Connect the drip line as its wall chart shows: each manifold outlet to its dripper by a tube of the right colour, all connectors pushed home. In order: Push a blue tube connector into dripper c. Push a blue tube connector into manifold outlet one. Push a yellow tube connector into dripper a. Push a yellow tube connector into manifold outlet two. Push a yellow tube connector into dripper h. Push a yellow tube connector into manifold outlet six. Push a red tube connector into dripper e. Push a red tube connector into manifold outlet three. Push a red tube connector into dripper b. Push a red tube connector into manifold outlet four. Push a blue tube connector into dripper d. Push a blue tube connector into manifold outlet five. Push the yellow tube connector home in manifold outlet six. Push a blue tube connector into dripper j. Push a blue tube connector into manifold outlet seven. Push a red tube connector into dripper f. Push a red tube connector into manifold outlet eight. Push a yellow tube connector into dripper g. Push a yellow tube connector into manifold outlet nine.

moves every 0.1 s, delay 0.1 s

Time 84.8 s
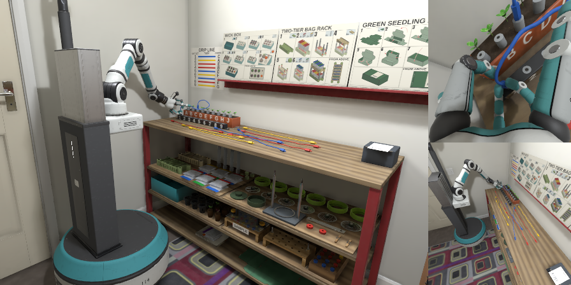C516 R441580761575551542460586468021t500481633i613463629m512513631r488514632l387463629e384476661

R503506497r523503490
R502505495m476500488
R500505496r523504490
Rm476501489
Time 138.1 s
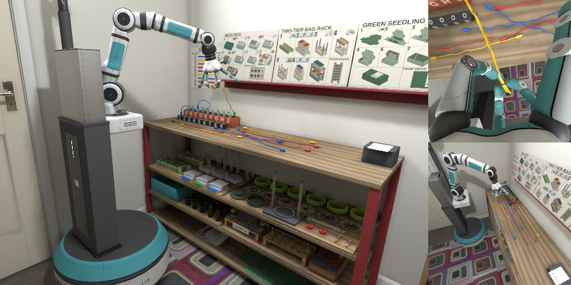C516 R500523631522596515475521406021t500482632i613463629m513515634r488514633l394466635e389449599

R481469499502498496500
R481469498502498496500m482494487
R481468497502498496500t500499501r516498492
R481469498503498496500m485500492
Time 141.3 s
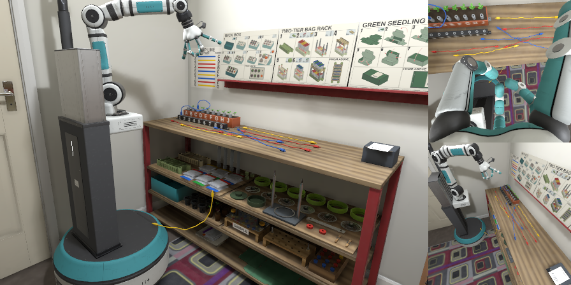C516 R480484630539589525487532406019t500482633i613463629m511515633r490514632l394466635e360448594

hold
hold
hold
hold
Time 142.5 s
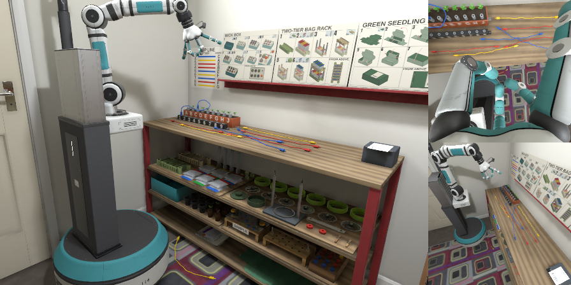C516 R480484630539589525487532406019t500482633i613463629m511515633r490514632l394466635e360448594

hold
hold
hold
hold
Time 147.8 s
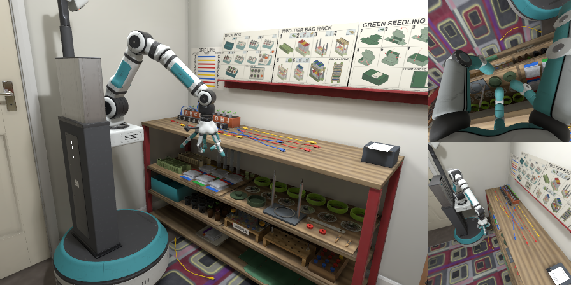C516 R491599558500600500547500588042t500471633i613463629m517523633r483523633l394466635e415478582

R500521498e493516504
R500522498e494517504
R501523499e494517504
R501521499e494517504
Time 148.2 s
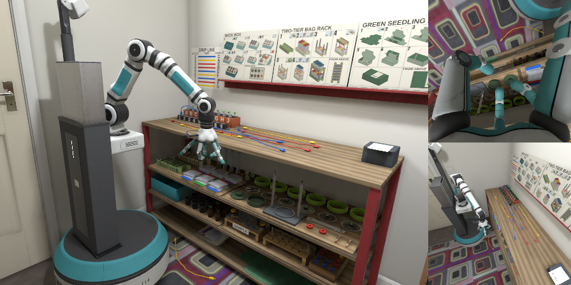C516 R491606558500600500547500588042t500471633i613463629m517523633r483523633l394466635e415484582

R500522499e494517504
R500521499e493516504
R500521499e493516504
R501522499e494517504
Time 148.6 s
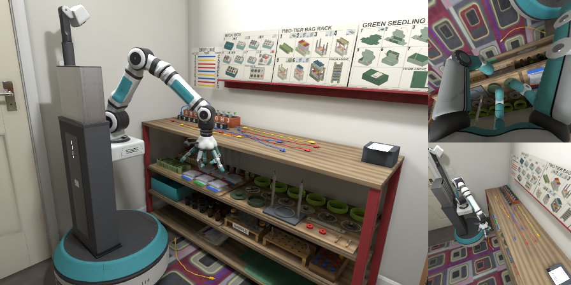C516 R491616558500600500547500588042t500471633i613463629m517523633r483523633l394466635e414496582

R501522499e494517504
R500523499e494517504
R500522499e494517504
R500521499e494517504
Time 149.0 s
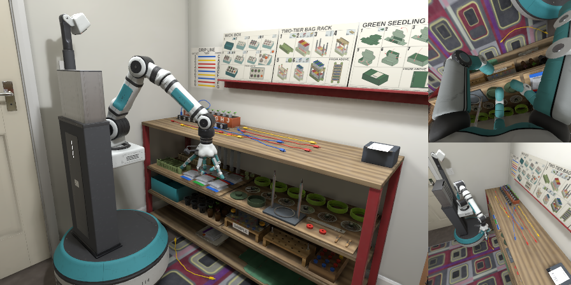C516 R491626558500600500547500588042t500471633i613463629m517523633r483523633l394466635e415505582

R501521499e494517504
R500522499e494517504
R500523499e494517503
R500521498e494517504
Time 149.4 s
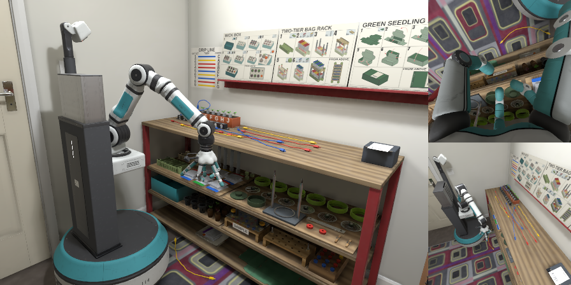C516 R491635558500600500547500588042t500471633i613463629m517523633r483523633l394466635e414514582

R501522499e494517503
R501522499e495517504
R500522499e495517503
R500522499e494517503
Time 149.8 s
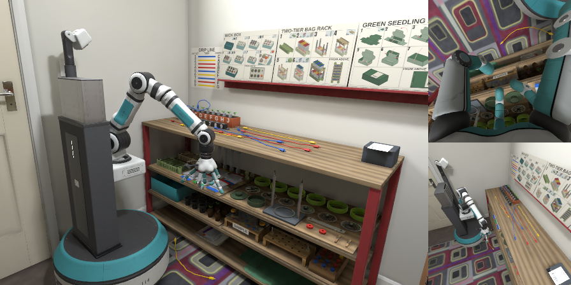C516 R491644558500600500547500588042t500471633i613463629m517523633r483523633l394466635e415523582

R500521499e494517504
R500521499e494517504
R500522499e494517503
R500522499e495517503
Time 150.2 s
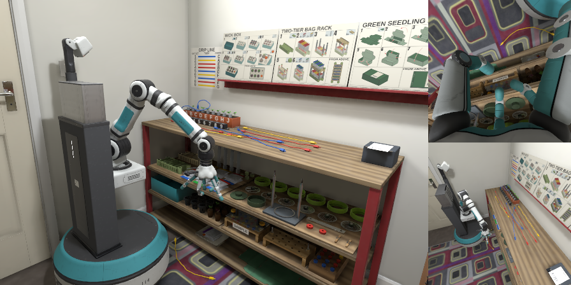C516 R491653558500600500547500588042t500471633i613463629m517523633r483523633l394466635e414532582

R501521499e495517503
R501521499e495517503
R500522499e495517503
R500520499e494516504
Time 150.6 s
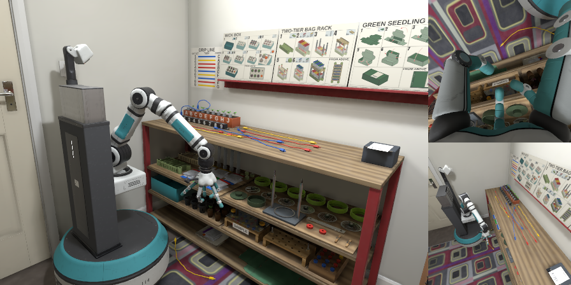C516 R491661558500600500547500588042t500471633i613463629m517523633r483523633l394466635e414539582

R500517499e492515504
R500513499e492513504
R500510499e493508504
R501506499e494502503
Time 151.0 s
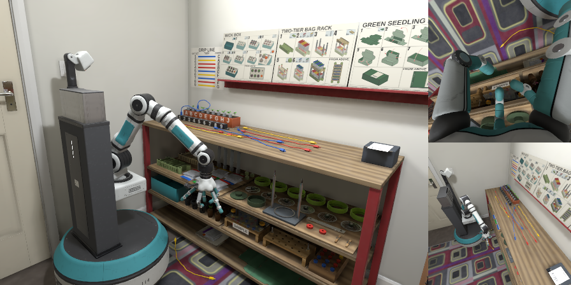C516 R491667558500600500547500588042t500471633i613463629m517523633r483523633l394466635e413548582

hold
R500502500
hold
hold
R501510499t500502500m499499500r501499500l493497494
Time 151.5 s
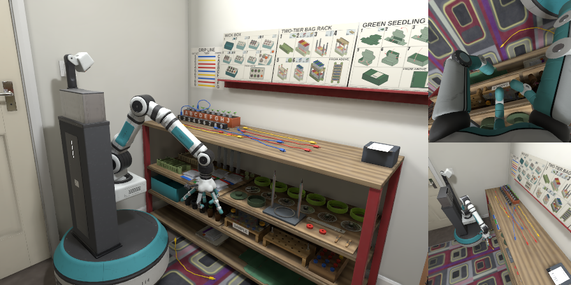C516 R491668558500600500547500588042t500471633i613463629m517523633r483523633l394466635e413548583

R501520500500499500500t500502499i499500501m499499499r501499499
R502534502500498500500t500504498i497501503m498497498r502497498l496498496
R503545503500498500500t500501500i499500500m499500500r500499500l497499497
R503552503500497500500t500502499i499500501m499498499r501498499l498500498
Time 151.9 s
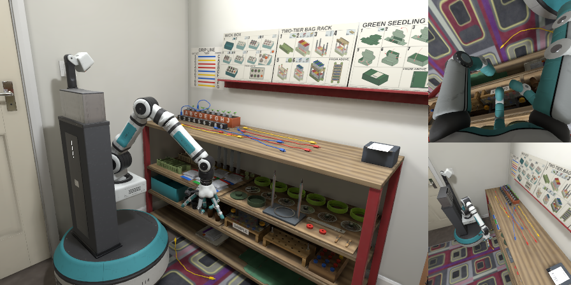C516 R492678559499600500545500589037t500474632i612464630m516521632r484521632l390464632e418551581

R503554503500497500500t500504498i495502504m498497498r503497498l501500501
R503555503500497499500t500500501i501500499m500500501r501500500l497499497
R504555503500497499500
R504554503
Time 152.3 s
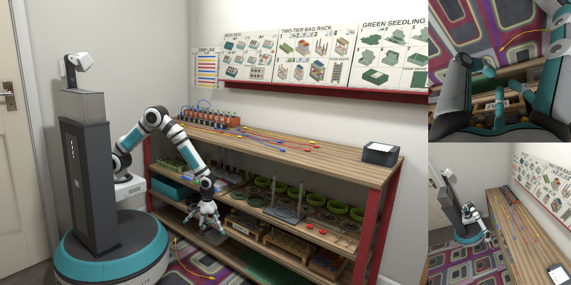C516 R494704561499600500540500591034t500475632i611464631m515521632r486520631l391464633e434564578

R503555503500498499500r499501501
R503555503500497499500l496499496
R503555503500497500500
R504553503500498500500
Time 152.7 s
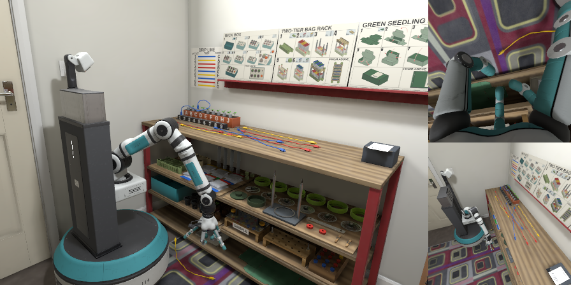C516 R495728562499600500537500593036t500474633i612464629m515521633r485521632l391464632e445580575

R504550504500498499500
R505546505
R506543506
R506542507
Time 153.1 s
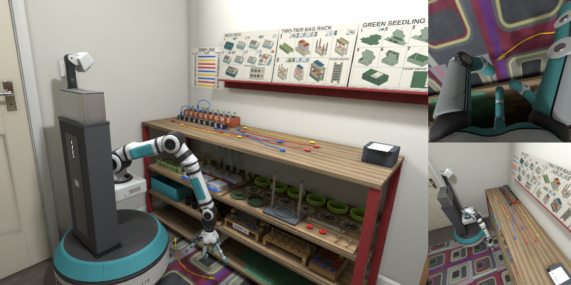C516 R497748564500600500535500594036t500474633i612464629m515521633r485521632l391464632e453596575

R506541507
R506539506
R506535506
R504527504
